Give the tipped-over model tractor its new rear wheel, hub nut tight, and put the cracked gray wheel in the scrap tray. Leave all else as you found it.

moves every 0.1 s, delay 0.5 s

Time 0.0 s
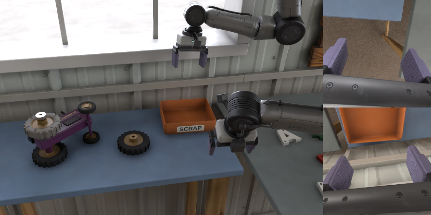C533 R524634526492599486404489474094e609598532 L547650429499592538600498507094e628602400

hold
R503500496499501500500 L503499499500501501500
R507501489497502500500 L509497498499501503494
R515502477494504499500 L519495496497502505500
R524502466492505498500 L527492495496504508495
R529502457490507498500e529493471 L534489494496505510500
R531502453488508498500e532488485 L538488493495505511496
R532503452488508498500e532485501 L539488493495506512500
R532503452488508498500e531483510 L539488494495506512495
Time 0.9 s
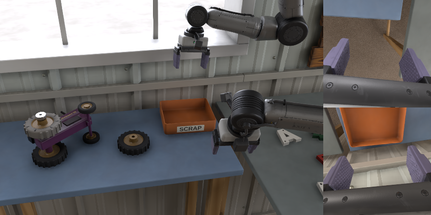C533 R527634521492598481403488478094e612598528 L551648429495593536600503505088e634603399

R532502451487508498500e528483512 L539488493495506512500
R532501452487508497500e524483513 L539487493495506512495
R532502452487508497500e521484514 L539487493495505512500
R532502452487508498500e518486515 L539487493495505512495
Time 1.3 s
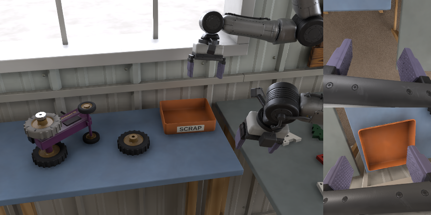C533 R540635502492594467401488491094e626593521 L567643426482594530598520496079e654600393

R532502452487508498500e514488515 L539487493495506511500
R532502452487508498500e513488507 L538487493495506511497
R528502457489507498500e509491505 L533489493495505511500
R524502465491505498500e505495504 L527491495496504509500
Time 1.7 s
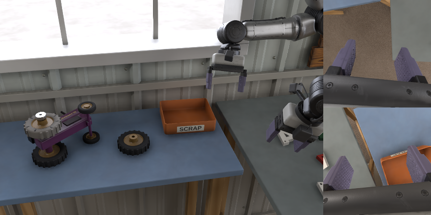C533 R552636483491588453400491503094e634588525 L582638423470592526593534487069e671594387

R516501476493504499500e503497502 L518493498498503506500
R511501484495503500500e502498502 L513496498499502504500
R506500490e500499502 L508498498499501502500
hold
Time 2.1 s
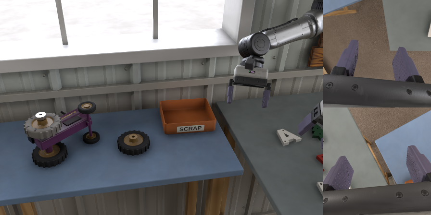C533 R566637462487578438401497517094e641582529 L599632420456587522584548476061e691581380

hold
hold
hold
B501500498
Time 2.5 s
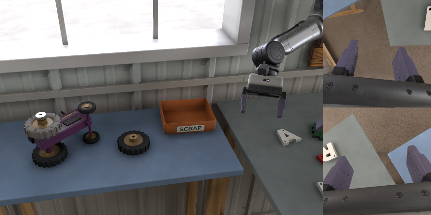C533 R573637452484572432403500523094e643580530 L607629419450584521579554471061e702569376

B504499493
R500500500 B508497487
B512496480
B516496472
B520495465
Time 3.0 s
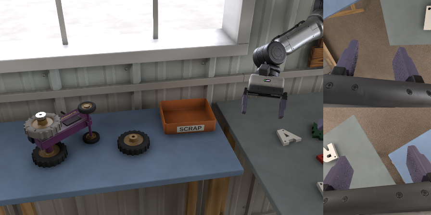C533 R573637452484572432403499522094e643580530 L607630419450584521579554471061e702569376

B525493460
B530493454
B535494448
B539495443
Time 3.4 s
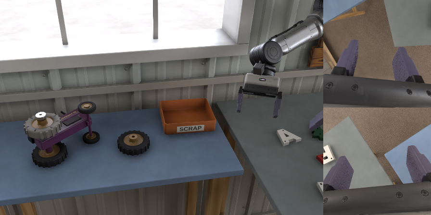C533 R568637454480572434404500528094e642580528 L599630419451584524577554466061e691569371

B544496439
B549497434
B553499430
B557502426
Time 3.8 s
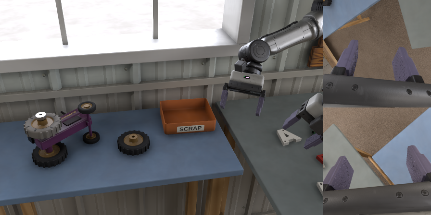C533 R556637458472572436408499539094e639580523 L583630419454584529572554457061e672569362

B561506423
B564510420
B565514418
B565519417
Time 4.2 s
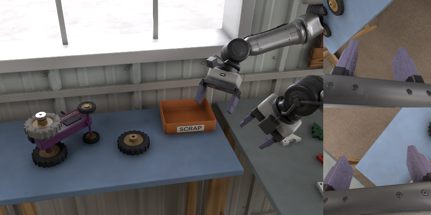C533 R536637463461572443417500556094e630580513 L555630420461584537563554444061e634569348

B566524416
B565527416
B563531416
B559535417
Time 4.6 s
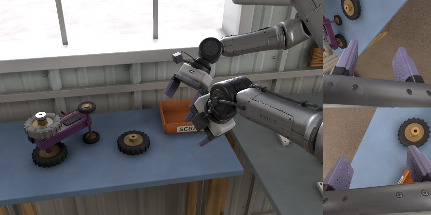C533 R511637470448572454433499574094e615580496 L519630423470584546548554431061e580569336

B555538419
B551540420
B547541423
B542541426
